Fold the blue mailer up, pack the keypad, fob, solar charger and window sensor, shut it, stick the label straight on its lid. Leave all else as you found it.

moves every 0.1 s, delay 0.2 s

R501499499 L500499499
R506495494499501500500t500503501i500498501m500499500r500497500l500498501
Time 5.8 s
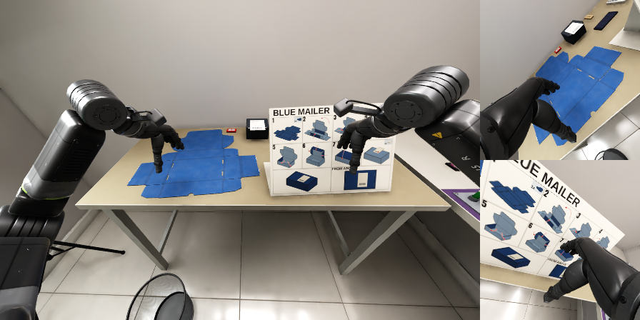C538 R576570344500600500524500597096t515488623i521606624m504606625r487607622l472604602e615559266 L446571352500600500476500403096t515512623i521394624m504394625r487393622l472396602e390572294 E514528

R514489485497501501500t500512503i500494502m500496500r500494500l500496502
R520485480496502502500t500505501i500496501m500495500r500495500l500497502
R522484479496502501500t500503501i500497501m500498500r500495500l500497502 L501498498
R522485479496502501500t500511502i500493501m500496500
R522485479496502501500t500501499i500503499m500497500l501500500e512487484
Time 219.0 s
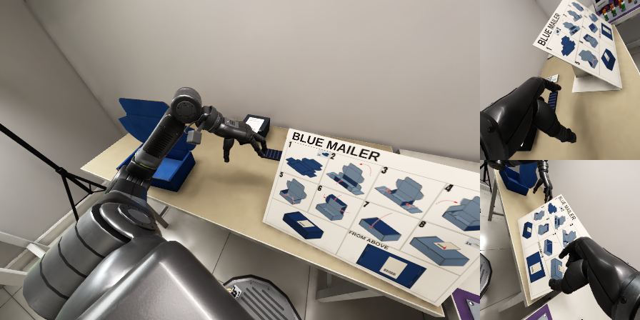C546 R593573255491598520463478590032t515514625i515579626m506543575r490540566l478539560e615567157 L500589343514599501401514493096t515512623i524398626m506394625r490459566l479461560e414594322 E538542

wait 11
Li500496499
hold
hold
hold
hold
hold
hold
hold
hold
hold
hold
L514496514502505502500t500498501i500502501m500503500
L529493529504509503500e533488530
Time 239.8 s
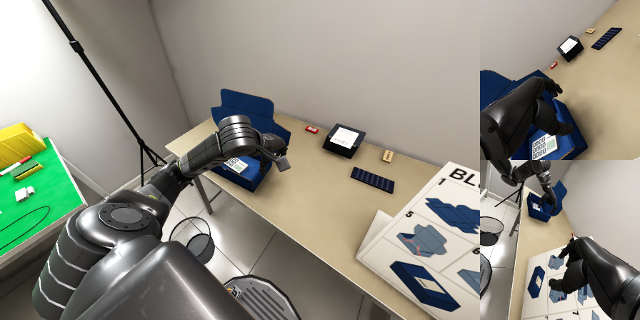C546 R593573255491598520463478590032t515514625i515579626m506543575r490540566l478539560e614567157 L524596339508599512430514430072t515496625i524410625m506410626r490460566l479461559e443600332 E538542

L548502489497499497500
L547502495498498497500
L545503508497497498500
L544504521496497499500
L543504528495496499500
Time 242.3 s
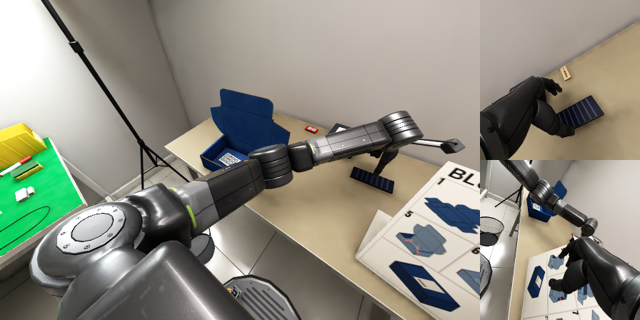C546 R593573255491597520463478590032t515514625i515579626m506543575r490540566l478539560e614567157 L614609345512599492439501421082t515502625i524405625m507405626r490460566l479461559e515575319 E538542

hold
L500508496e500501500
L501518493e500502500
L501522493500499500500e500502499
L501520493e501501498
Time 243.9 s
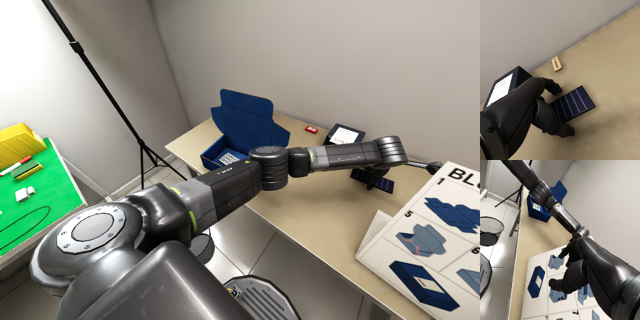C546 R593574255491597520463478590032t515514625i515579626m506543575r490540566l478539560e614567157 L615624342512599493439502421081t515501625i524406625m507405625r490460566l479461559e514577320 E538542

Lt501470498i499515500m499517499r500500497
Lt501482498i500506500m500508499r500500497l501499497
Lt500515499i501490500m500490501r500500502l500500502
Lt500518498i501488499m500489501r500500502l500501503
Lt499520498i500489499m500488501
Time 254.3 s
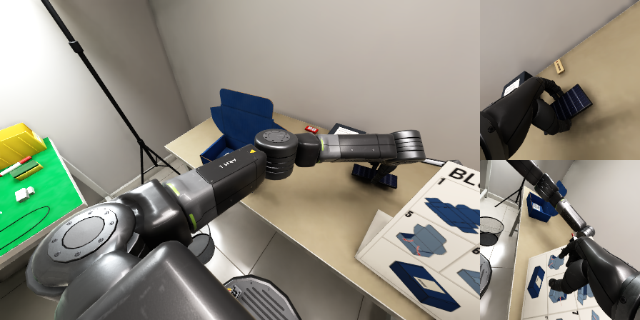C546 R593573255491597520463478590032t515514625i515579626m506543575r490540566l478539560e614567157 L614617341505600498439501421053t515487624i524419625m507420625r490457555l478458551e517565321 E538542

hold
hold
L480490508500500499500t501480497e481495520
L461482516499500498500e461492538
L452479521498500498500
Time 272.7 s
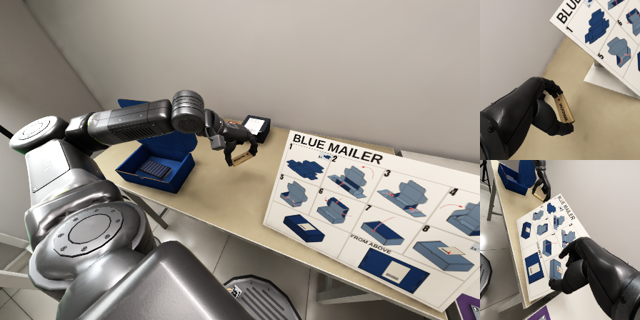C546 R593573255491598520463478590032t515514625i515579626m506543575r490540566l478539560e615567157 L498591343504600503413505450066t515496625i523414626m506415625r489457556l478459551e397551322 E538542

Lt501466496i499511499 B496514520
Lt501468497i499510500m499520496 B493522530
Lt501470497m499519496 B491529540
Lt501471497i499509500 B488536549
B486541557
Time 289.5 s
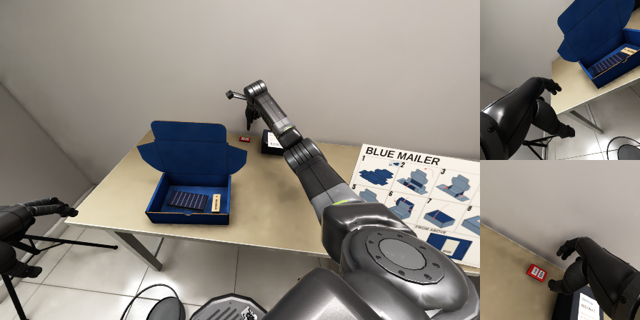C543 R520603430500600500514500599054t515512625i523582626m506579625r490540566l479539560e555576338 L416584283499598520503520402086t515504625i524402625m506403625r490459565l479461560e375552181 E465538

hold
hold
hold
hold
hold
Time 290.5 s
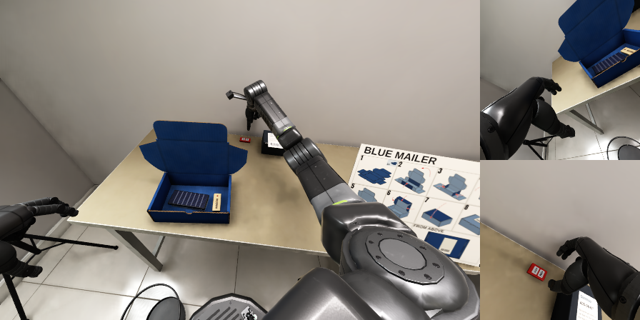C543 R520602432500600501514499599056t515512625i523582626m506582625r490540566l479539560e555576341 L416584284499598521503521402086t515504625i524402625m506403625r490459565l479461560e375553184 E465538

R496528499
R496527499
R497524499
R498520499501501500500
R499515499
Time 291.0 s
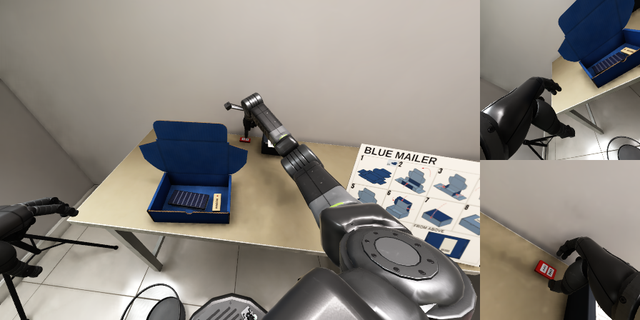C543 R519613432500600501514499599056t515512625i523582626m506582625r490540566l479539560e553581339 L416584284499598521503521402086t515504625i524402625m506403625r490459565l479461560e375553184 E465538

R500511499
R500510499
R500508498
hold
R501500499
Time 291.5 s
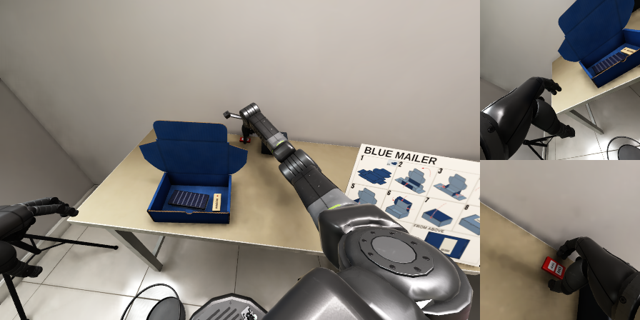C543 R518624432500600501515499599056t515512625i523582626m506582625r490540566l479539560e553584338 L416584284499598521503521402086t515504625i524402625m506403625r490459565l479461560e375553184 E465538

Rt500502500i500498500m500497500
Rt500505500m500498500
Rt500514499i500494500m500494499r500500498l500500498
Rt501524496i499490499m500490498r500500497l501500497
Rt501526494i499488498m500489497r500500497
Rt500494501i501500500m500501501r500500502l500500502
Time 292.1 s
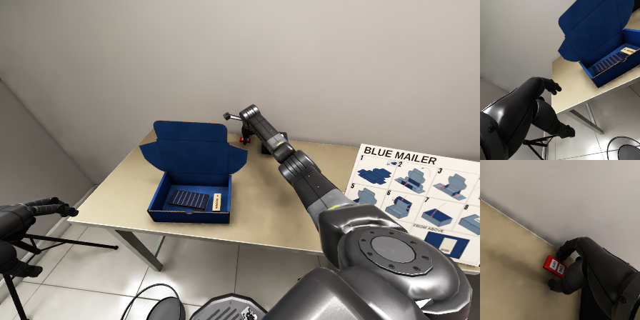C543 R518625432500600501515499599051t515514625i523580626m506579625r490540566l479539559e553585338 L416584284499598521503521402086t515504625i524402625m506403625r490459565l479461560e375553184 E465538

Rt499485503i501503501r500500502l500500502
Rt499484502i501504501m500505502r500500502
Rt499487501i500502500m500502501l500500501
Rt499490500
Rt500499501i500497500m500497500
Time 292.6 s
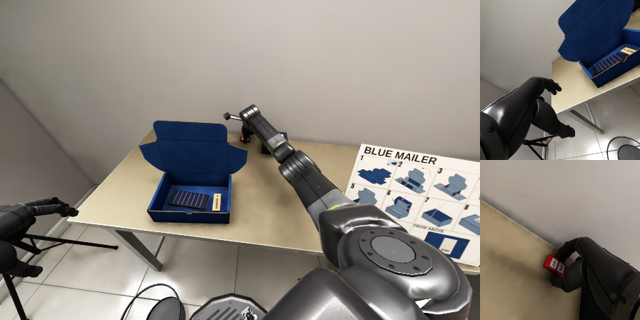C543 R518625432500600502515498599042t515520624i524576626m506577625r490540566l479539559e553585338 L416584284499598521503521402086t515504625i524402625m506403625r490459565l479461560e375553184 E465538

Rt500506500i500497500m500497499
Rt501517498i499493499m500493498r500500498l501501498
Rt502528493i499489497m500489496r500500497l501500497
Rt502526493i499489498m500490497r500500497l501500497
Rt501516495m500492498r500500497l501500497
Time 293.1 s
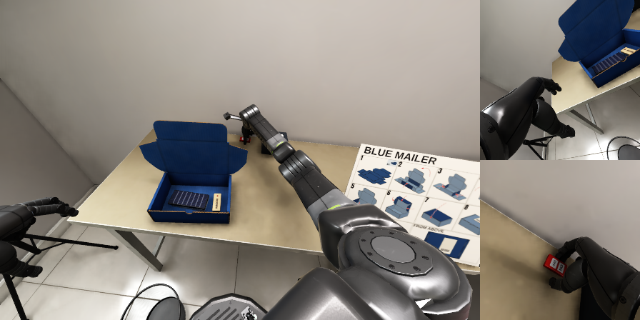C543 R518625432500600501515499599044t515516625i524574626m506575625r490540566l478539560e553585338 L416584284499598521503521402086t515504625i524402625m506403625r490459565l479461560e375553184 E465538

Rt501513497r500500497
Rt502524491i499485496m499487496r500500497l500500498
Rt503531487i498483495m499484494r500500497l500500498
Rt504534485i498482494m499484494l500500498
R500498499t504536484i498480494m500481493r500501498l500501498
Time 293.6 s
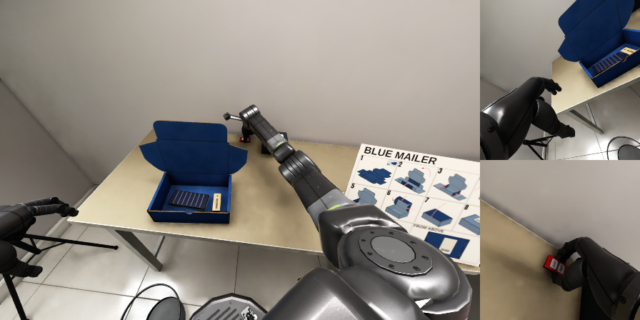C543 R518625432500600501515499599027t515528623i524569625m506570624r490540560l479539555e553585338 L416584284499598521503521402086t515504625i524402625m506403625r490459565l479461560e375553184 E465538

R500495499i498479494r500501498l500501498
R500491500
R499482500t504534485i498481494m499483493r499501499l500501499
R496474499t504531487i498484495m498485494r499501499l500501499
R495468499t503528490i498485496m499486496
R494465500t503526491i498486496m499487496r500502499l500501499
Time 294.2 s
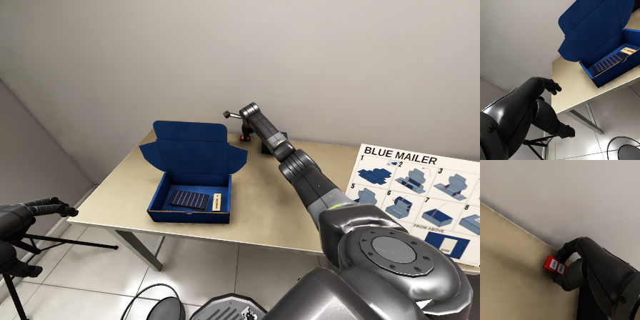C543 R518621432500600501515499599026t515528623i524568625m507569624r490541557l479541552e553584338 L416584284499598521503521402086t515504625i524402625m506403625r490459565l479461560e375553184 E465538

R495460500t503524491i499487496m500488496
R495459500t502523492i499488497m499489496
R497472499t502522493
R499490499t502523493
hold
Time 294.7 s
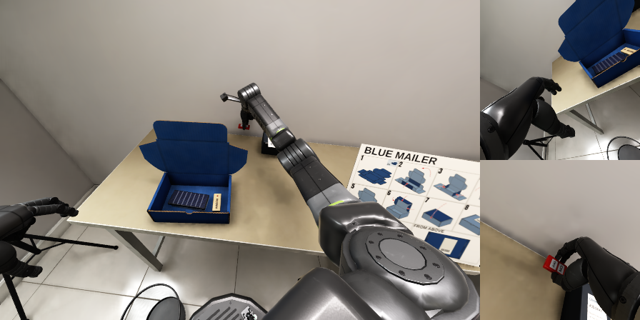C543 R515604432500600502515498599026t516528624i524569625m506569625r490543556l478542551e550575341 L416584284499598521503521402086t515504625i524402625m506403625r490459565l479461560e375553184 E465538

hold
B500501499
B496507490
B489517473
B481529456
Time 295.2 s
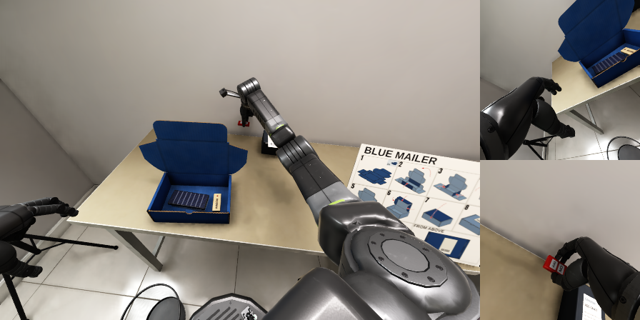C543 R514600432500600501515499599027t515527624i524569625m506569625r490543556l478542551e549574341 L416584284499598521503521402086t515504625i524402625m506403625r490459565l479461560e375553184 E465538

Rt502524492 B477537445
B475541440
R499498498 B476539443
Rt502525491i498487496m500488495 B480533451
B486522465
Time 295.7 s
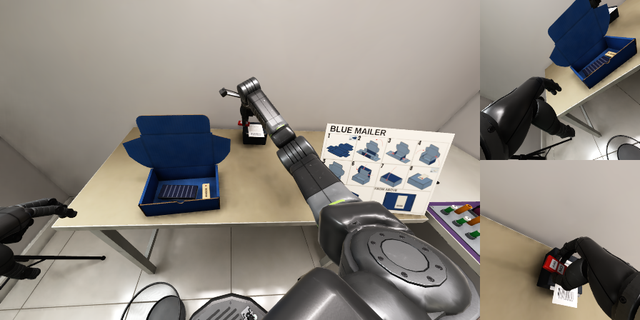C543 R514599431500600502515498599027t515528624i524569625m506569625r490543556l478542551e550574338 L416584283499598521503521402086t515504625i524402625m506403625r490459565l479461560e373553183 E465538

B493510483
Rt503527490i499486496m500488496
Rt503528490
Rm499487495
Rm499487495
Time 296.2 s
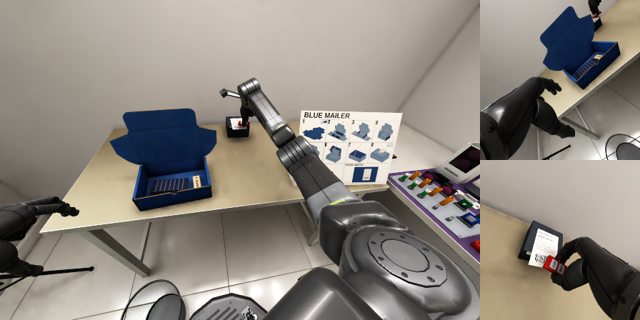C542 R515600432500600502515498599026t516527624i523569625m506569624r490543556l478542551e549574342 L417584285499598521503521402086t515504625i524402625m506403625r490459565l479461560e376553185 E465538

Rt502527490
hold
Rt502526491i499487497m500488496
hold
hold
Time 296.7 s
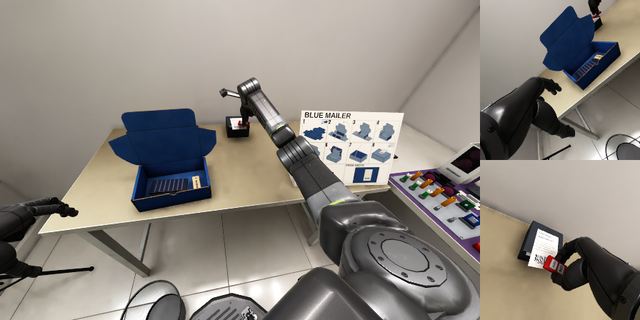C543 R514600432500600502515498599026t515527624i523568625m506569624r490543556l478542551e549574341 L416584284499598521503521402086t515504625i524402625m506403625r490459565l479461560e376553184 E465538

R500495480501495500500t502525491
R499492461502491500500t502523492i498488496m499489496
R500491450503488500500t502522493i498489497
R499490447503487500500
R498492446502486500500t503523492
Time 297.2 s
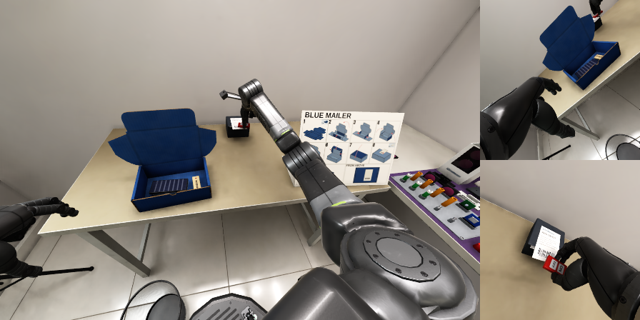C543 R514599424500600503508497600026t515527624i524569625m507569625r490543556l478542551e557580339 L416584284499598521503521402086t515504625i524402625m506403625r490459565l479461560e376553184 E465538

R498494446501486501500
R498495447501485501500t503524492i499488497e534505486
R498495447501484500500t502525491i499487496m499488495
R498496445500484500500
R497496446500484501500
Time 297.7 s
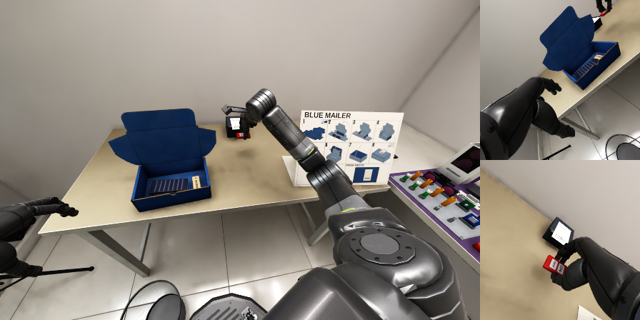C543 R513595397498600509483491598027t516528624i523569625m506569625r490543556l478542551e576587331 L416584284499598521503521402086t515504625i524402625m506403625r490459565l479461560e375553184 E465538

R488497451500485501500t502527490i498486496
R477497458499488500500m500487496
R466499464498491499500t502528490
R459499468498493499500m500487495
R456499469498493500500
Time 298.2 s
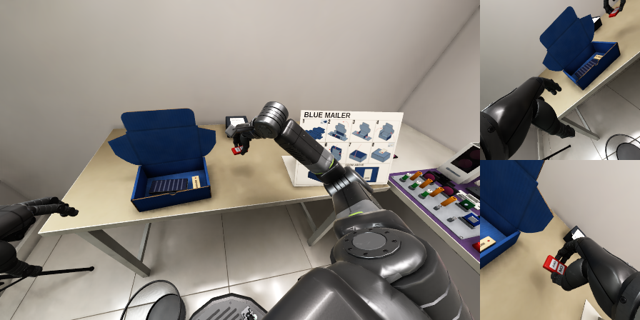C543 R509594372496599510459489591026t516528624i523569625m506569624r490543556l478542551e585589326 L416584284499598521503521402086t515504625i524402625m506403625r490459565l479461560e375553184 E465538

R456498470498493500500t502526491m499488495
R457500474498494499500
R455503478499495499500t502525492i499487497m500489496
R452507485499497499500
R451510491498499499500
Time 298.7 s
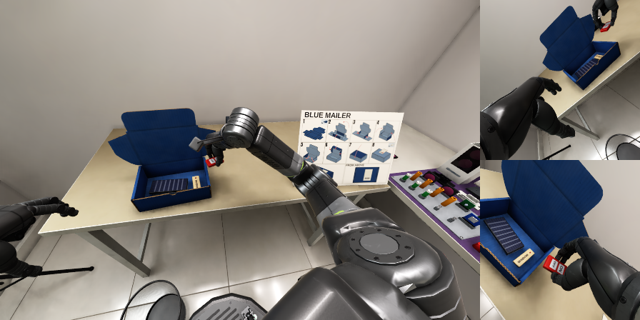C543 R484594354496600506446493584026t516527624i523569625m506569624r490543556l478542551e563593332 L416584284499598521503521402086t515504625i524402625m506403625r490459565l479461560e375553184 E465538

R450512495498499500500t502524492i499488497
R450513496498499500500t502523492m499490496
R452513496498499499500t501522493i499489497
R456514496m499490497
R470521497
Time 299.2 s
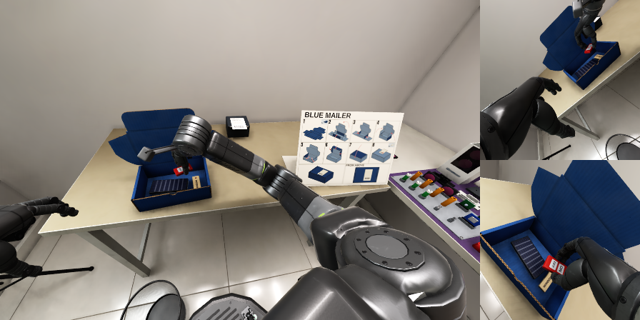C543 R460599349498600503443497582026t516527624i523568625m507569624r490543556l478542551e538595332 L416584284499598521503521402086t515504625i524402625m506403625r490459565l479461560e376553184 E465538

R489530499
R501529501500500501500e510511495
R503521501
R502513500
R501510499t502520494i499490498m500491497
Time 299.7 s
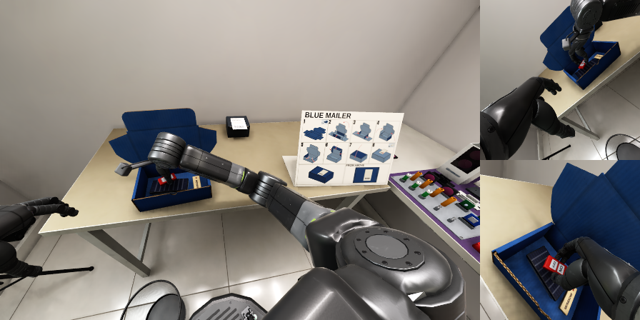C543 R444613348500600501443499582027t515527624i524569625m506569625r490543556l478542551e531598328 L417584284499598521503521402086t515504625i524402625m506403625r490459565l479461560e376553184 E465538

R501506500t501509498i499496499m500496499
Rt500499500i500501500m499500500
Rm500501500
Rt500499500i500502500m500502500
Rt500499500i500502500m500502500
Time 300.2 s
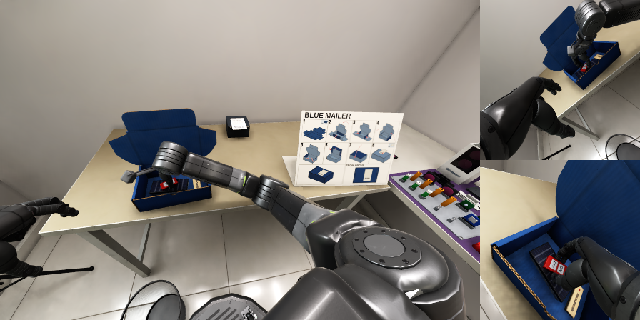C543 R444618348499600501443499582028t515527624i523569625m506569625r490543556l478542551e532600327 L416584284499598521503521402086t515504625i524402625m506403625r490459565l479461560e376553184 E465538

Ri500501500
Rt500494500i500504500m500504500r500499502l500499501
Ri500502500m500503500r500497503l501497503
Ri500502500m500501500r500498506l500499504
Rt500499500r500499504l500499503
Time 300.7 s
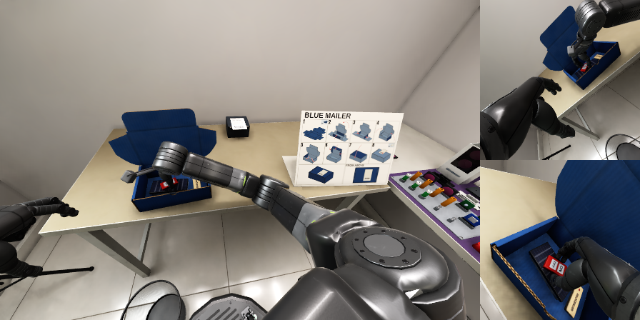C543 R444618348499600501443498582037t515522624i523573626m506574625r490542557l478541551e532600327 L416584284499598521503521402086t515504625i524402625m506403625r490459565l479461560e376553184 E465538

Rt500497500i500503500m500503500l501499506
Rt500497500r500500502
Rr500500502
Rr500500502
R501495500r500500502
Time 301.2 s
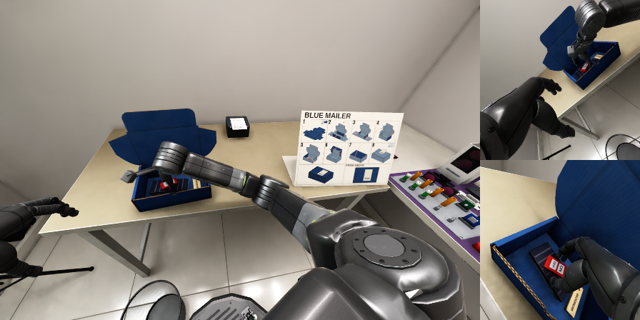C543 R444618348499600501443498582044t515518624i523576626m506577625r490540562l479539558e532600327 L416584284499598521503521402086t515504625i524402625m506403625r490459565l479461560e376553184 E465538

R501489500r500500502
R501478500r500500502
R501466499
R508464495500496500500
R517468490501492501500
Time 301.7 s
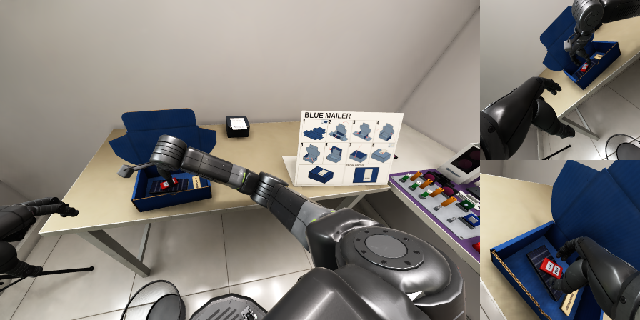C543 R444611348499600501443498582046t515517624i523577626m506578625r490540566l479539559e531599328 L416584284499598521503521402086t515504625i524402625m506403625r490459565l479461560e376553184 E465538

R527476485502488502500
R534481481503485503500t500499500i500501500
R537484479503483504500
R538485478503483503500
R527489485502488502500e529498503
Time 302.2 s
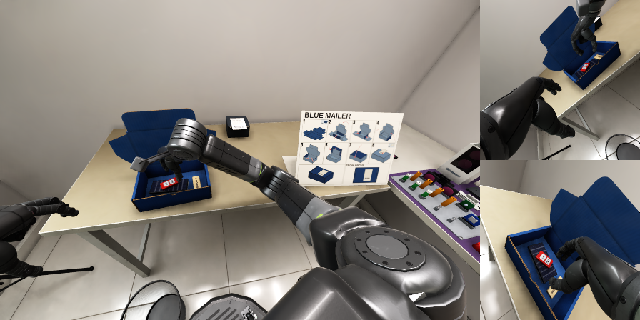C543 R456597341495600505428493569046t515516624i523577626m506578625r490540566l479539559e538596332 L416584284499598521503521402086t515504625i524402625m506403625r490459565l479461560e376553184 E465538

R511495493e513497502
R502499498
hold
hold
hold
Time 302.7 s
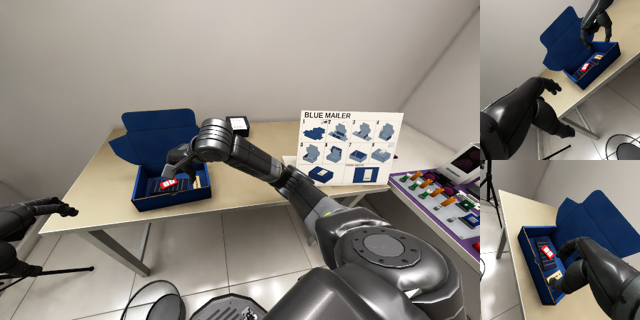C543 R464594336491599507419489558047t515516624i523578626m506578625r490540566l479539559e550595333 L416584284499598521503521402086t515504625i524402625m506403625r490459565l479461560e376553184 E465538

R501499500500499500500 B500500498
B502499487
B505498470
B507496454
B508495443
B509495439
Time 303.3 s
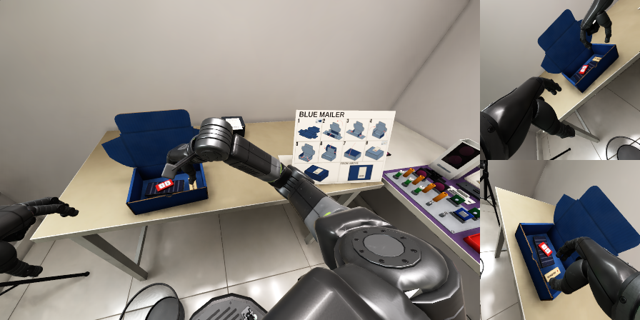C542 R464594336492599506419489557047t515516624i524578626m506578625r490540566l479539559e550595333 L416584285499598521503521402086t515504625i524402625m506403625r490459565l479461560e376553185 E465538

B509495441
B507496451
B505497465
B502499483
hold
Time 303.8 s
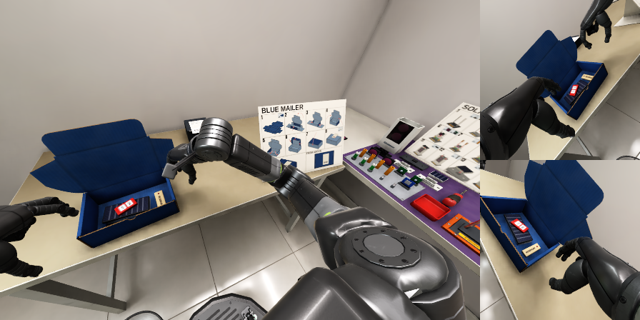C543 R464594336491599506419490557047t515516624i523578626m506578625r490540566l479539559e552595332 L416584284499598521503521402086t515504625i524402625m506403625r490459565l479461560e375553186 E465538

hold
hold
hold
hold
hold
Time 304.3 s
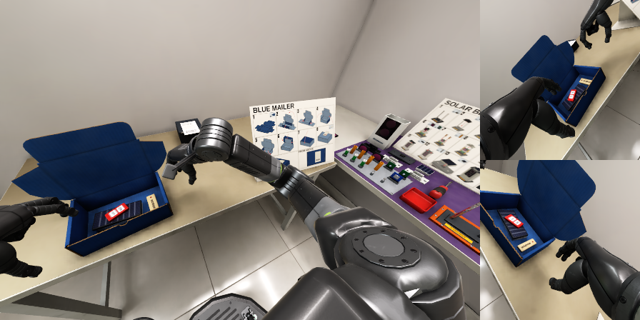C543 R464594336491599506419489557047t515516624i523578626m506578625r490540566l479539559e550595333 L416584284499598521503521402086t515504625i524402625m506403625r490459565l479461560e376553184 E465538

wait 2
Li499499500m500503500
Lt500503500i497497500m499519495
Lt500506499i494494499m499543478
Lt500507499i493494499m500545460
Lt500505499i495496499m501531460
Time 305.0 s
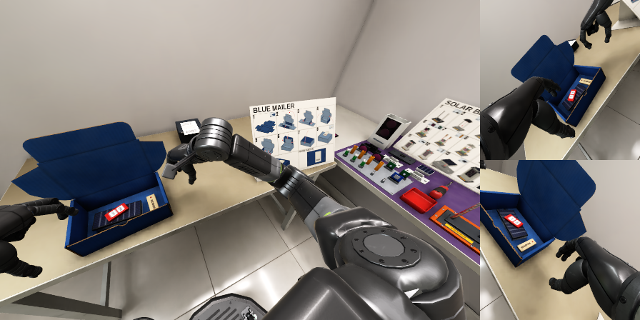C543 R464594336491599506419489557047t515516624i523578626m506578625r490540566l479539559e550595333 L416584284499598521503521402083t515506625i522400625m506416623r490459565l479461560e376553184 E465538

Lt500503499m501512476
hold
Lm500501494
Lm500500495
Rt500498500i499503500m500498499 Lm500500496
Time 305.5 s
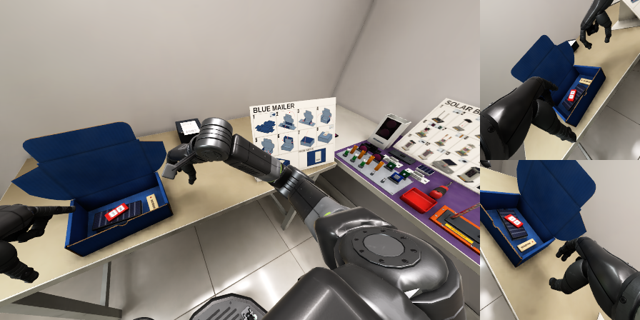C543 R464594336491599506419489557047t515516624i524578626m506578625r490540566l479539559e550595333 L416584284499598521503521402071t515512623i515395624m506456579r490459565l479461560e376553184 E465538

Rt500491501i498511501m499484491
Rt500481501i495520501m499471474
Rt500476499i494522499m500470457
Rt501481498i494516497m500483463
Rm501495480
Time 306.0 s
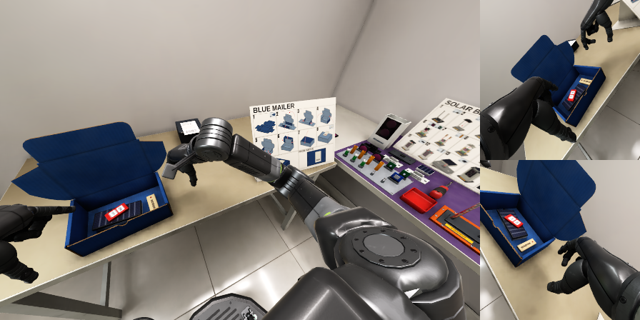C543 R464594336491599506419489557057t515502626i520594627m506554607r490540566l479539559e550595333 L416584284499598521503521402072t515512623i515395624m506456575r490459565l479461560e376553184 E465538

Rt500496499m501498493
Rm501500495
hold
Rm500501498 E506500
E528502
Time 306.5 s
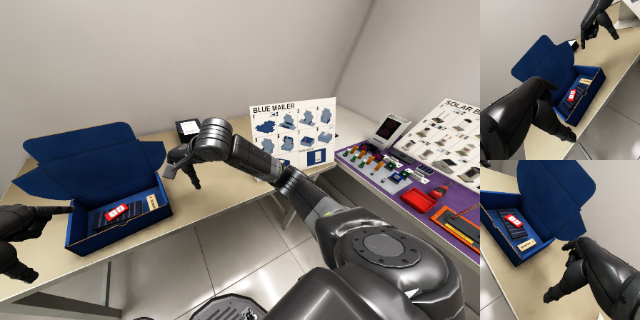C543 R464594336491599506419489557072t515487623i515606624m506543575r490540566l479539559e550595333 L416584284499598521503521402072t515512623i515395624m506456575r490459565l479461560e376553184 E465538

E561505
E593508
E613510
E615510
E601509
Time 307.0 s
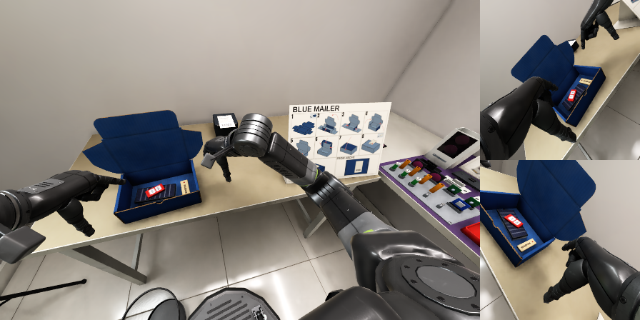C545 R494593343493599508437489577072t515488623i515606624m506544574r490540566l479539559e576595316 L434583306505598520477521405072t515512623i515395624m506456575r490459565l479461560e367552220 E481539

E570506
hold
hold
hold
hold
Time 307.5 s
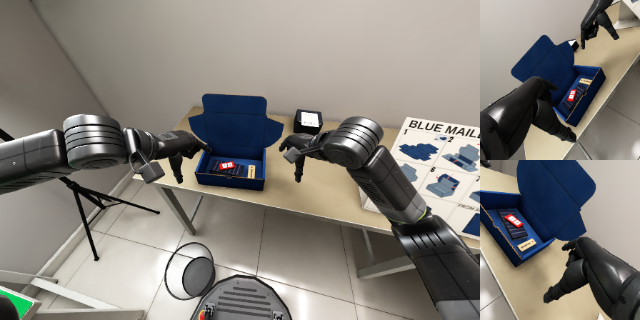C547 R540593336497599510475489596072t515488623i515606624m506544574r490540566l479539559e604594278 L470583328513598516439521423072t515512623i515395624m506456575r490459565l479461560e375552277 E506541

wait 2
R500499499500500501500t500502501i500498501 L500499499499499499500t500498501i499502501
R500500502499501505500 L499498502496496495500i499501501
R500500504498502510500t500502501i500496501 L498497505492492491500t500497501i500502501
R500500505498503513500t500505501i500496501 L497497506490490490500t500494502i500504502m500500499l500500499
R500500505498503513500t500514503i500489503m500500498r500500498l500501498 L497497506489490489500t500485503i500512503m500500497r500500499l500500498
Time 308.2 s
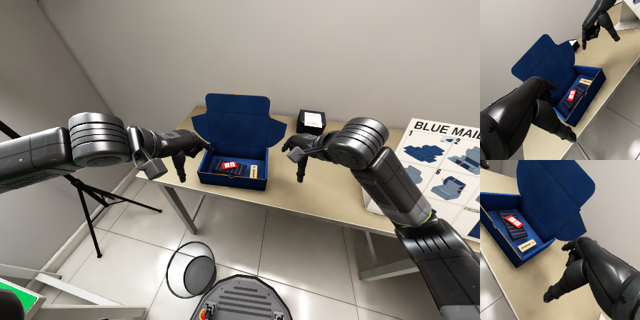C547 R541593336495599510476489597070t515489623i515604624m506544574r490540566l479539559e604595277 L471583328516598514441521422070t515511623i515396624m506456575r490459565l479461560e375552278 E506541

R500501505497503513500t500503501i500501500m500499500r500500501l500500501 L497496506489490489500t500497501i500502501m500500499r500500501l500501500
R499501505497503513500t500510502i500494501m500500499r500500499l500500499 L496496506490490489500t500492501i500507501m500500499r500500499l500500499
R499501505498503513500t500497498i500506498m500500501r500500501l500500501 L496496507490490489500t500505498i500494498m500500502r500500501l500500501
R499501505498503513500t500499499i500502499 L496496508490490489500t500499500i500499500m500500501
R499501505498503513500t500497498 L496496507490490489500t500486501i500511501m500500499r500500499l501500499
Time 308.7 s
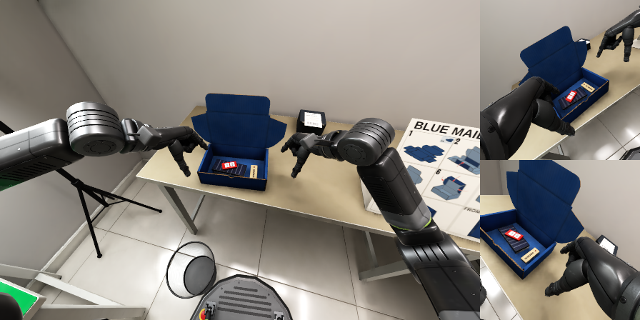C547 R540593339471596505484490598057t515498626i515595627m506543574r490540566l479539559e604600273 L470581332534594499461514409056t515502626i515406627m506456573r490459565l479461559e373552276 E506541

R500501505498503513500t500503499 L496496507490490489500t500498499i500496498m500500501r500500501l501500500
R500501505498502513500 L496497508489491489500m500500501
R499502505498503513500t500505500i500502498 L495497508489491489500t500506498i500492497r500500501l500500501
R499502505498503512500t500505500i500503499 L495496508490490489500i500500499
R499502505497503512500t500516500i500492501m500500498r500500498l500500498 L495496508490490489500t500490500i500510501m500500498r500500498l500500499
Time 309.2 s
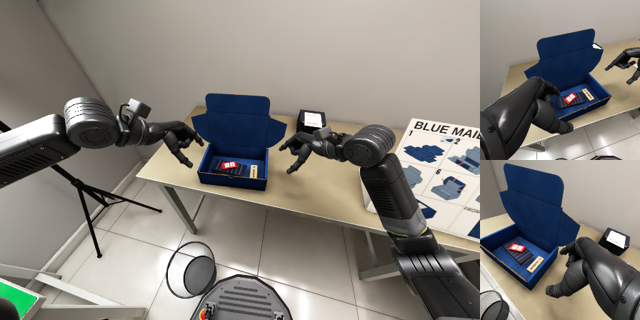C547 R539594342451587504491491599054t515500624i516593627m506543574r490540566l479539559e602605268 L468580335552585491478502402047t515495626i515410627m506457574r490460566l479461559e372553273 E506541

R499501505497503513500t499503500i499502499m500500501r500500501l501500500 L495496508490490489500t500498500i500503500m501500500r500501500l501500500
R499502504498503513500t499501500i499497499m500500501r500500501l500500501 L494497509490490489500t500494500i500506500m500500499l501500500
R499502504498503513500i500496498m500500501l500500501 L494497509489490489500t501486500i501514500m500500498r500500498l500500498
R498502504498503513500t500501500i500492499 L494497509490490490500t500499500i500503500m500500501r500499500l499500500
R495504504499503514500t501510500i501495501m500500499r500500499l500500499 L494497509490490490500l500500501
